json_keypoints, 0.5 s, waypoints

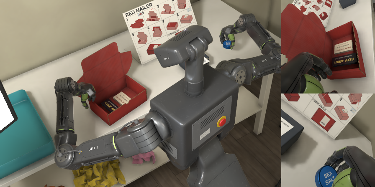R 397 -641 101, 0 0 -100, 99 -13 0, 47, tips 16 14 124, 21 75 125, 4 77 125, -13 69 122, -27 71 109. L 507 170 163, 0 0 -100, -46 89 0, 34, tips 15 -22 125, 21 -71 125, 4 -71 125, -13 -72 121, -27 -74 109. Base. Camera -654 700 1391, 59 -41 -69, -64 -76 -9
{"right": {"points": [397.4, -641.7, 221.0, 364.4, -636.8, 101.0, 430.5, -645.6, 101.0], "thumb": [15.8, 14.4, 124.4], "index": [21.1, 75.5, 125.3], "middle": [3.7, 76.8, 125.5], "ring": [-13.1, 69.0, 121.5], "little": [-27.1, 70.6, 109.2]}, "left": {"points": [506.2, 170.3, 282.6, 494.3, 194.1, 162.5, 519.2, 146.1, 162.6], "thumb": [15.2, -22.3, 124.7], "index": [21.2, -71.2, 125.3], "middle": [3.7, -71.5, 125.4], "ring": [-12.8, -71.6, 121.3], "little": [-27.3, -73.6, 109.4]}, "base": [0.0, 0.0, 0.000]}

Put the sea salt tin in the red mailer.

{"right": {"points": [438.7, -462.2, 250.6, 413.9, -472.6, 130.7, 461.1, -450.6, 130.4], "thumb": [14.7, 41.5, 118.3], "index": [21.0, 60.6, 122.5], "middle": [4.7, 66.0, 123.3], "ring": [-12.7, 66.6, 120.9], "little": [-27.2, 70.4, 109.2]}, "left": {"points": [506.2, 170.2, 282.6, 494.4, 193.8, 162.5, 519.0, 146.2, 162.7], "index": [21.1, -70.9, 125.2]}}
